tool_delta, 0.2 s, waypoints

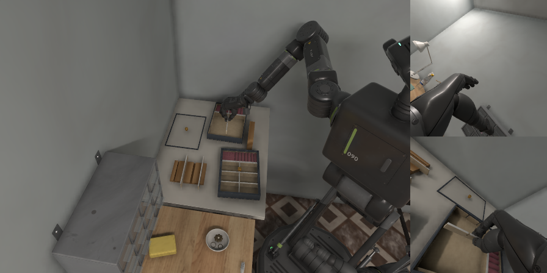R 105 1003 1095, -5 99 11, -95 -8 29, 0, tips 14 38 125, 23 51 126, 6 54 125, -10 42 56, -22 42 51. L 189 596 241, -85 -15 50, 42 36 83, 96, tips 15 12 123, 21 -106 124, 4 -106 125, -13 -107 122, -28 -104 102. Camera 1075, 0 72 70, 100 0 0

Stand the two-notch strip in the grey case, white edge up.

R501500503501500507500t505515494i499496498m500495498r500501499l501500500 L500500500500500500500
